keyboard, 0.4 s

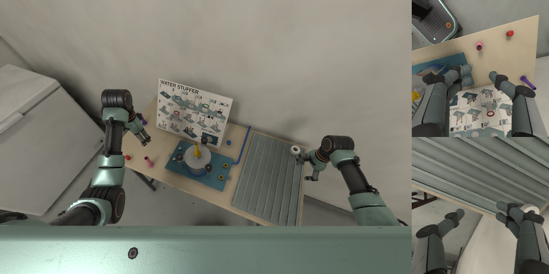R 458 743 288, 0 100 -1, -8 1 100, 57, tips 0 -38 145, 12 36 147, -12 36 146. L -286 622 388, 0 100 0, -77 0 63, 30, tips 0 24 146, 12 -23 147, -12 -22 147. Base. Head 0 57. Camera 1654, 0 84 54, 100 0 0

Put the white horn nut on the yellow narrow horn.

B 38 -32 7.3
